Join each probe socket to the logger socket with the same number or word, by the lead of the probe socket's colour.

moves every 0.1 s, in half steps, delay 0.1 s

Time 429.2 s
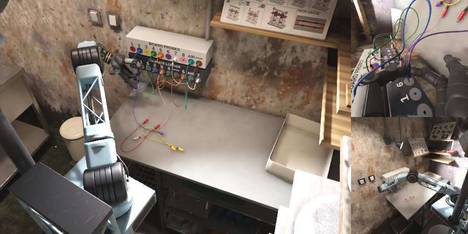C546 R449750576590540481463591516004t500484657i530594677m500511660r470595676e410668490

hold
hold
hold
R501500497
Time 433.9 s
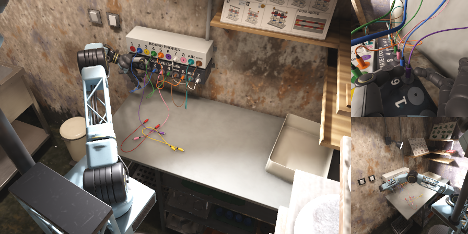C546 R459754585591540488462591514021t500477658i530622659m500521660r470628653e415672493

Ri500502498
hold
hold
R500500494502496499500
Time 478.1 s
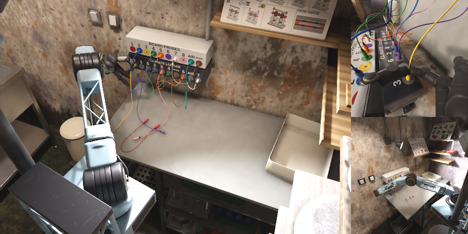C546 R437754591592538500462591516001t500486657i530612667m500510660r470612667e408677493

Ri500492505m500471479r500492505
R499500503i500492505r500492504
R500500504
R500500506
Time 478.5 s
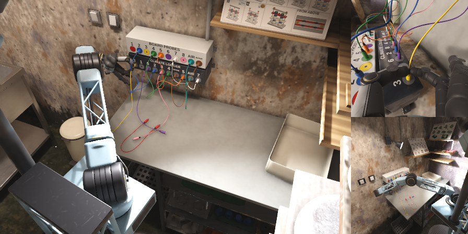C546 R437754591592538500462591516001t500486658i530603673m500510660r470603673e408677493

R502500510i500499500r500496502
R502500512
R504500516
R505500517i500497501r500497501
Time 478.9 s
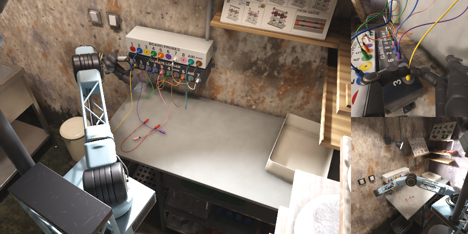C546 R437754592592538500462591516000t500486658i530599675m500510660r470597675e408678493

R506500521
R507500523
R508500525i500497501
hold
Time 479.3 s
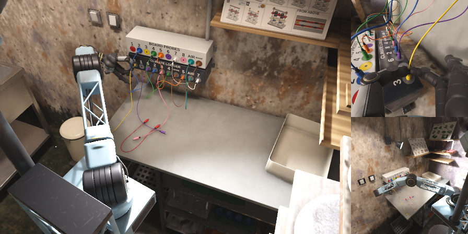C546 R437754592592538499462591516000t500486658i530596676m500510660r470594677e407679493

hold
R503500514
R500500504i500501500r500501500
R499500503500500500500t500512492i500508496m500480486r500509496
R501500502t500499497i500517491m500498495r500520489
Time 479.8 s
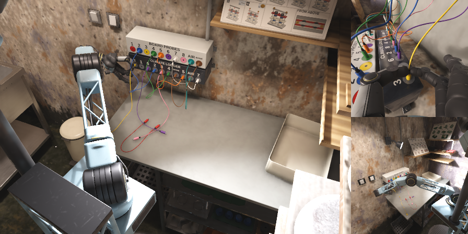C546 R437754592592538500462591516000t500486658i530594676m500510660r470594676e407677493

Rt500490500i500522487m500511499r500522487
Rt500488501i500521486m500513500r500518488
Rt500488502i500515488m500514502r500514489
R500500500t500494501i500509492m500507501
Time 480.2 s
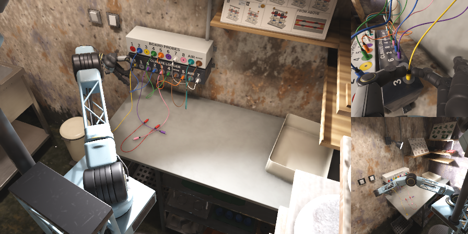C546 R438753592593538500463591516014t500480657i530615665m500517659r470616664e407677493

Rt500498500m500502500
Rm500499500
Rt500501500
hold
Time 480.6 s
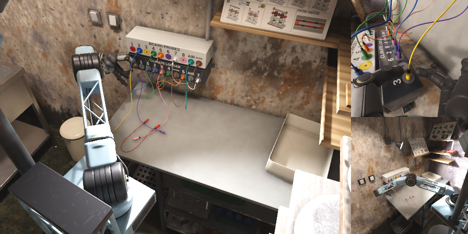C546 R437754592592538500462591516025t500475658i530624657m500523660r470624657e407678493

hold
R484494491
R466490479
R452486454
R449488430
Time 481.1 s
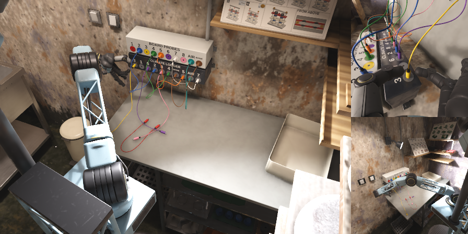C546 R433752589593538500462591516024t500475658i530624657m500523660r470624657e406676492

R448488404e485426463
R446490388
R447490381
R453494379500504506500
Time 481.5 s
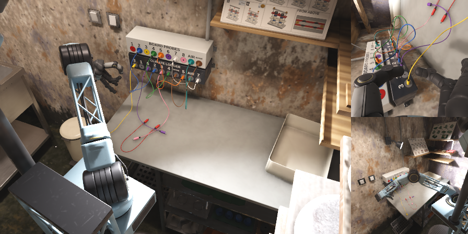C546 R422750569593538501463591516024t500475658i530624657m500523660r470624657e402661484

R487516389504508526500
R524540403508514548500
R550556414511518562500
R555560421513520566500
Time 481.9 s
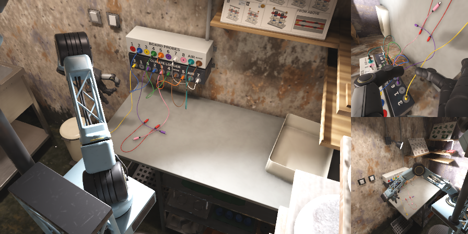C546 R421756547582557499445580522024t500475658i530624657m500523660r470624657e407643474

R553560432514522563500e621424453
R555556442517522560500e617438454
R555556448516522558500e608448453
R556556450515522556500e588454451
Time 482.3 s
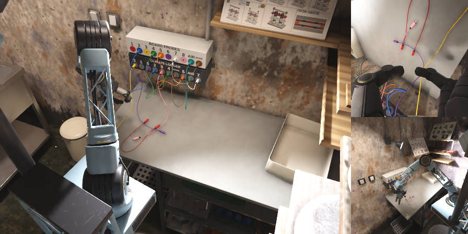C546 R430769533551586498421548539024t500475658i530624657m500523660r470624657e429628464

R555558453517522554500e570462453
R556554461518522551500e560472462
R553550466518520547500e564482471
R553546475516518541500e575496484
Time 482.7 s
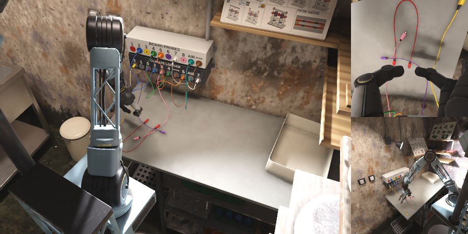C546 R440781523518598503417513555024t500475658i530624657m500523660r470624657e444620455

R549540505511514528500e567514506
R542530542e551530527
R537522573
R539514588
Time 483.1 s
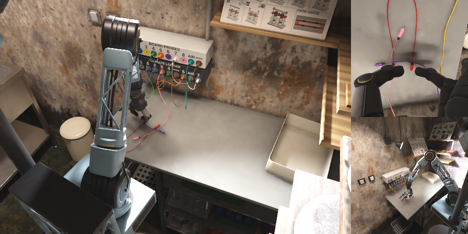C546 R449788527503600509421497561024t500475658i530624657m500523660r470624657e456622456

R535506583
R525502570
R514500542
hold
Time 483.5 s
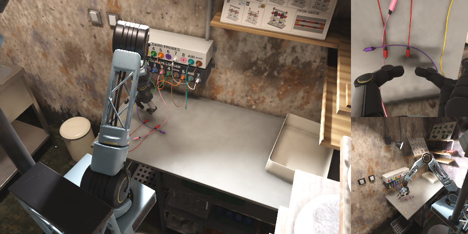C546 R455790543503600508421497562024t500475658i530624657m500523660r470624657e462630464

hold
hold
hold
hold
R490498480
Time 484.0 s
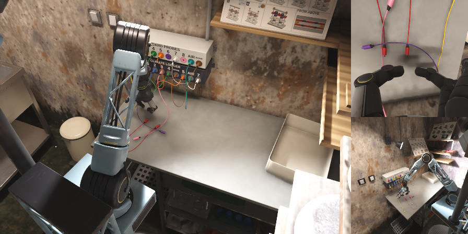C546 R455790544503600509421497562024t500475658i530624657m500523660r470624657e462631464

R478496459
R468494433
R466494412500504500500
R472496395497522499500
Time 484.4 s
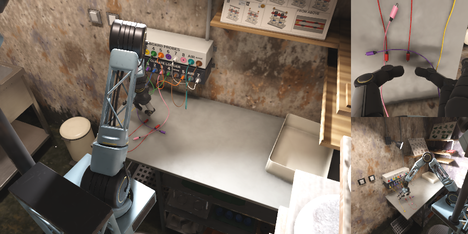C546 R451789536503600509421496562024t500475658i530624657m500523660r470624657e459627461

R482498389494540500500
R503500404492558501500
R524504424491568504500
R541510439493574505500
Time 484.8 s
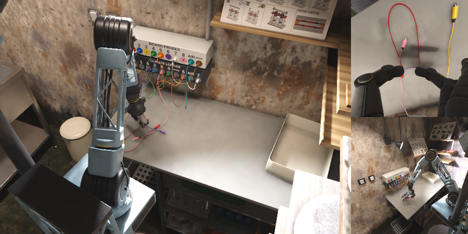C546 R448789514505600506440498580024t500475658i530624657m500523660r470624657e450619453

R547514445496574506500
R551518454498574505500
R555520464500572504500
R561522487503572503500
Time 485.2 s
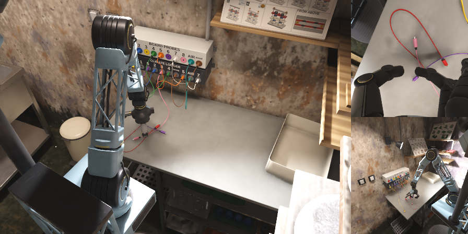C546 R457791502502600501490499599024t500475658i530624657m500523660r470624657e452618451

R570524509505570502500
R570532541505554502500
R563542568503532501500
R549550575502514499500
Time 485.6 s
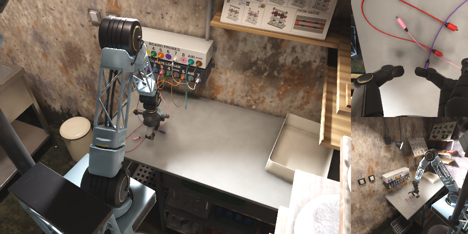C546 R471797504501600503537497593024t500475658i530624657m500523660r470624657e457622456

R531550567
R517544543502500499500
R508538520
R502530506
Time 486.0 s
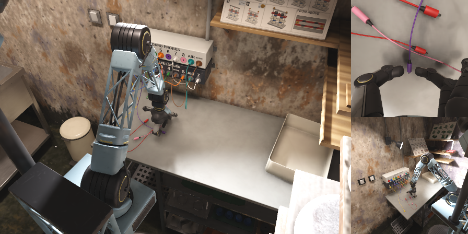C546 R478807517501600503544497590024t500475658i530624657m500523660r470624657e462633467

R499520503
R498510501
hold
hold
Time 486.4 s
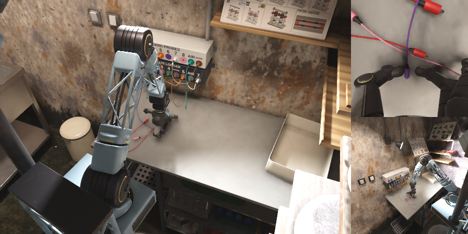C546 R479812518501600503543496590024t500475658i530624657m500523660r470624657e463637470

hold
R500504496
R502506493498500501500t500501500m500499500
R502504493t500504500m500495500
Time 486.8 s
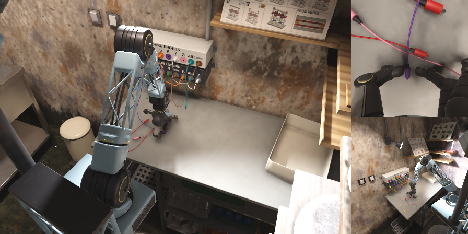C546 R478812518501600503543496590024t500476657i530624657m500523660r470624657e463637470

R501504497
Rt500503501m500495500
Rt500503501m500495500
Rm500495500
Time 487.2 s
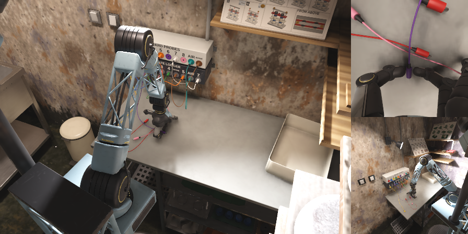C546 R478812517501600503543497590016t500479657i530624657m500518660r470624657e463637470

Rt500503501m500495500
Rt500503501m500495500
Rt500501500i500500501m500496498
Rt500508496i500497503m500485491r500495504
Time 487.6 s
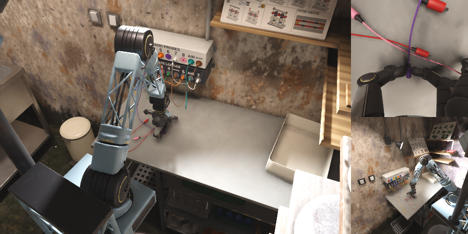C546 R479812517501600502543497590009t500481658i530624657m500514661r470624657e463637470

Rt500514491i500493506m500476483r500493506
Rt500516490i500493506m500473481r500493506
Rt500518490i500492506m500473481r500492506
Ri500492506m500473482r500492506
